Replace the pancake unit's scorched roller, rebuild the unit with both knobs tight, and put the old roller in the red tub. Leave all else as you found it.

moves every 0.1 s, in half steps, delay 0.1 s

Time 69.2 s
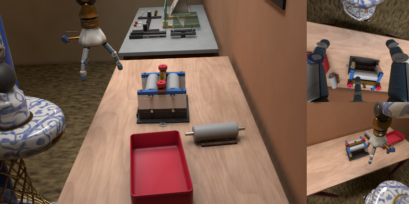C526 R442604531500600500540500592142t500418647i571541647m429541647e364519525

hold
B504501500
B513503500
B524506500
B532509500
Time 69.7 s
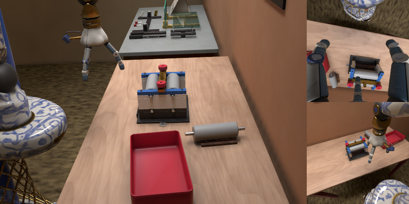C526 R446604531500600500540500592142t500418647i571541647m429541647e369519524

B535510500
B532509500
B524506500
B512503500
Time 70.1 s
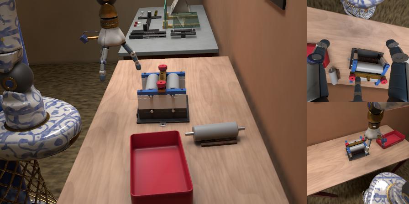C526 R461604529499600500540500592142t500418647i571541647m429541647e382519522

hold
hold
hold
hold
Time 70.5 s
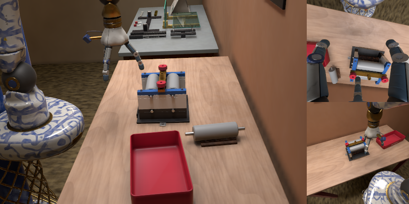C526 R461604529500600500540500592142t500418647i571541647m429541647e383519522

hold
R504500501500516500500t500502500i499499500m501499500
R510500499500534500500t500507500i494497500m506497500
R520500499500562500500t500512500i490494500m510494500
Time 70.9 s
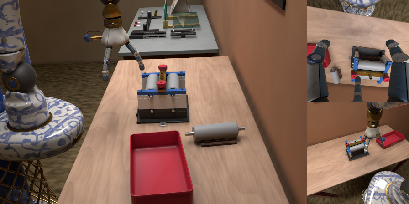C526 R462604529499600500550500586141t500421647i568539647m432539647e384519522

R526500498500584500500t500511500i490495500m510495500
R530502498500596500500t500508499i491495499m509495499
R532502499500600500500t500506500i491495500m509495500
R532502499500600500500t500505500i491494500m509494500
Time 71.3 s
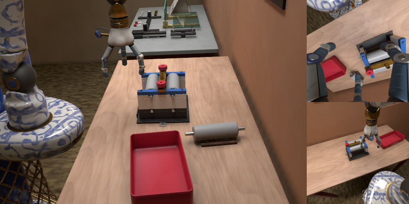C526 R468604528499600500593501538113t500434647i555532647m445532647e390520521

R530502498499600497500t500506500i490494500m510494500
R530502498499600497500t500507500i490494500m510494500
R530500498500600500500t500508500i490494500m510494500
R532500499500600500500t500508500i490494500m510494500
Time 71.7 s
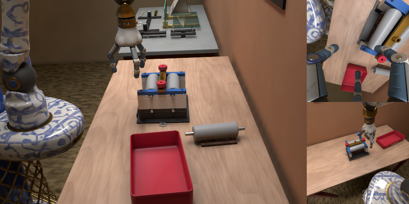C526 R474605528499600500594501466089t500442647i544525647m456525647e396521521

R529502500500600500500t500508500i490494500m510494500
R529502500499602497500t500508500i490494500m511494500
R530502498499602497500t500509500i495497500m505498500
R530502498501600498500t500512500i495497500m505497500
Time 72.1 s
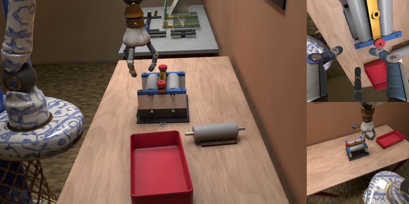C526 R481605528499600500547500412065t500453647i533519647m468519647e402523521

R530502498500600500500t500512500
R530502498500602500500t500503499i493496498m507496498
R532500499499602497500t500513496i480489492m520489492
R530502498499600497500t500503499i498499499m502499499
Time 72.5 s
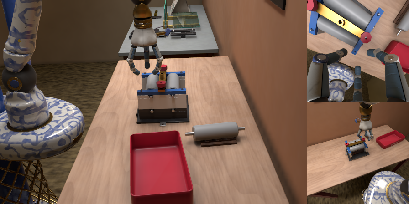C526 R487605527499600500476500403044t500464645i524514644m477514644e408525522

R530502498500600500500t500512498i491495497m508495497
R530504498500600500500t500497502i511506504m489506504
R529504500501598498500i509505503
R529504500499594497500
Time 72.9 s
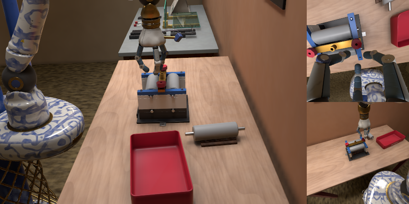C526 R493606527500600500418500443045t500468646i526515646m474515646e414527524

R526506500498586499500
R520506499500566500500
R513506499501544498500e511508527
R506504499501524498500e505506529
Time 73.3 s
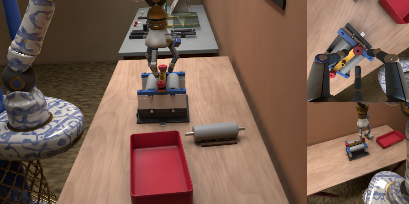C526 R498608527500600500401500489052t500466646i530517647m470517647e418530528

hold
R500500500500502500500
hold
hold
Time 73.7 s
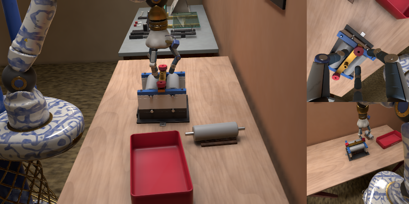C526 R498608527500600501400500493052t500466646i530517647m470517647e418530530

hold
hold
R498508499t500505500i496498500m505497500
R497516498
R497524498t500505500i496498500
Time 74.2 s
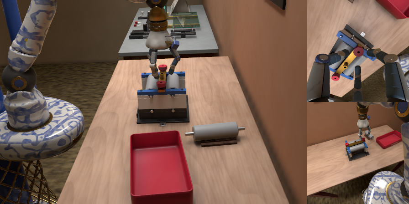C526 R498610527500600500400500493045t500469646i527516647m474515647e418530530

R497528501t500505500i496497500m505497500
R499532502t500504500i496497500m505497500
R500532500t500504500i496498500m505497500
R500526500t500504500i495498500m505497500
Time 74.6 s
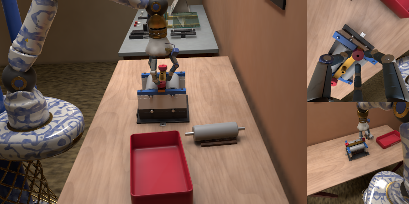C526 R498616527500600500400500493034t500475646i523513647m479512647e419531530

R498520499t500504500i496498500m505497500
Rt500499500i496497500m501500500
Rt500506498i492495497m508495496
R500506500499496502500t500519491i477487486m524487485
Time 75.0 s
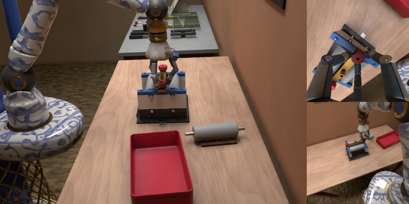C526 R497618527500600500400500493029t500476646i520511647m481510646e420531530

R500506500499492502500t500530483i465480473m536480472
R501504498500484500500t500532480i462478468m538479468
R501502498500478500500m538480469
R498502499500466500500
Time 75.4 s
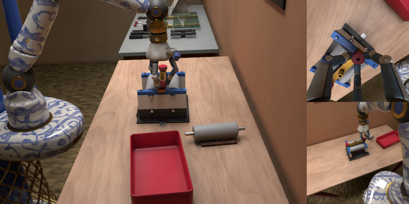C526 R498618527500600500401500483025t500479645i518512645m482508645e420531530

R498502499500452500500t500530482i464477469
R498502499500426500500
R501502498500402500500
R501502498500390500500
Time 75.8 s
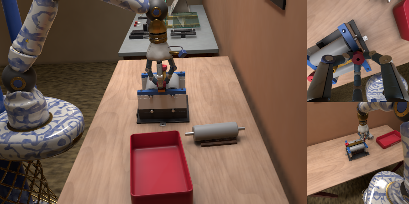C526 R497618527500600500422500438025t500479645i518512645m482508645e420531528

R501502498500386500500
R500502500500386500500
R500502500500386500500i464476469m539482469
R502502501500386500500
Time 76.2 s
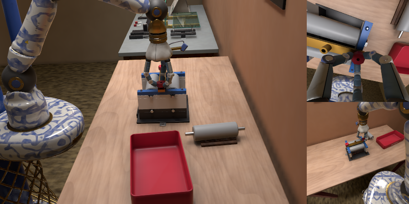C526 R497618527500600500492500400025t500479645i518512645m482509645e420531524

R502502501500388500500
R502502501500388500500
R502502501500386500500
R502502501500386500500
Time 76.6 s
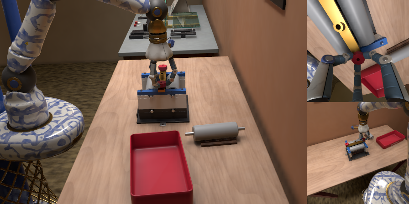C526 R497618527500600500567500425025t500479645i518511646m482509645e420531521

R502502501500388500500
R501502503499386502500
R501502503499386502500
R501502503500386500500
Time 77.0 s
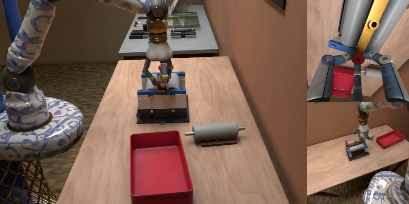C526 R497618526500600500600500497025t500479645i518511645m482509645e420531518

R501502503500388500500
R499502504499388502500
R498502503499386502500
R498502503500386500500
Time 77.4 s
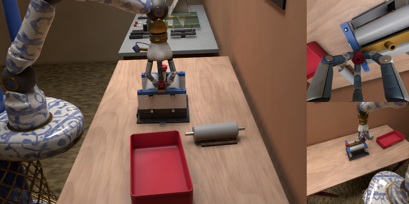C526 R498618526500600500571500570025t500479645i518511645m482509645e421531514

R498502503500388500500
R498502503499388502500m539483469
R497502501499386502500
R497502501499386502500
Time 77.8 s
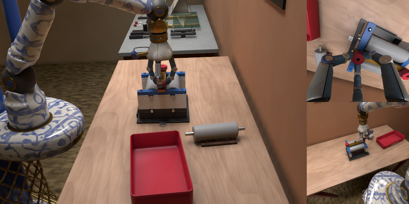C526 R498618527500600500499500600025t500479645i518511645m483509645e421532510

R497502501500388500500
R497502501500388500500
R497502501499388502500
R498502499497386501500
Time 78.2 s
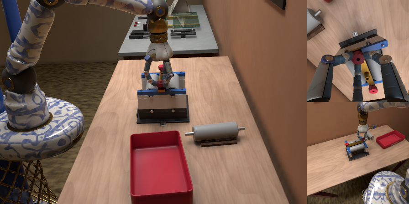C526 R498618527500600500427500568025t500479645i519511645m483509645e422534506

R498502499500386500500
R497502498500386500500
R499502497500392500500
R499502497500412500500
